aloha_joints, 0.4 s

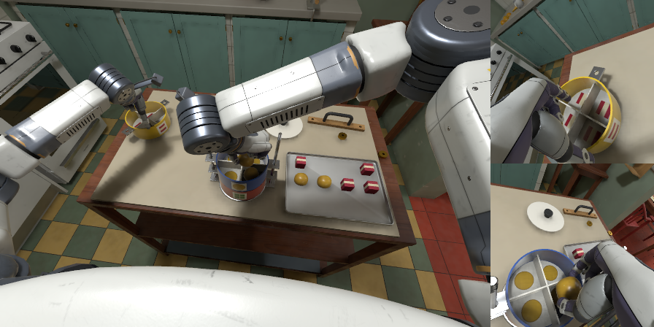R joints 102 -1 -106 108 77 -103 155, 431 48 176, 6 6 -100, 70 -72 0, 21, tips 15 21 125, 15 69 125, 7 45 63, -10 42 56, -22 41 51. L joints 46 57 -48 92 37 -72 59, 618 418 93, 1 0 -100, -87 -49 0, 60, tips 15 4 125, 15 -98 126, 6 -43 74, -10 -40 66, -21 -39 59. Torso joints 742. Base. Head 7 56. Camera 120 9 602, 56 7 -83, 13 -99 0
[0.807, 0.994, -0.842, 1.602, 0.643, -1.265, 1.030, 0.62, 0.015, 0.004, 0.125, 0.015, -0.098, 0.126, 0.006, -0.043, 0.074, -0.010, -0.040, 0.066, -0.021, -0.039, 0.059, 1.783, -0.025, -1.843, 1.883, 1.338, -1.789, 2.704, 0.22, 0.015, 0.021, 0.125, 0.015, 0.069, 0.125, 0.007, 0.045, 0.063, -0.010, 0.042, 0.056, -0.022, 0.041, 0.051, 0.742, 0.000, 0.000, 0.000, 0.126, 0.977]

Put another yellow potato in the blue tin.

[0.804, 0.996, -0.837, 1.606, 0.643, -1.266, 1.030, 0.62, 0.015, 0.004, 0.125, 0.015, -0.098, 0.126, 0.006, -0.044, 0.074, -0.010, -0.040, 0.066, -0.021, -0.039, 0.060, 1.557, -0.084, -1.750, 1.621, 1.092, -1.854, 2.496, 0.06, 0.016, 0.030, 0.122, 0.016, 0.060, 0.123, 0.007, 0.045, 0.062, -0.011, 0.042, 0.056, -0.021, 0.041, 0.051, 0.742, 0.000, 0.000, 0.000, 0.129, 0.976]
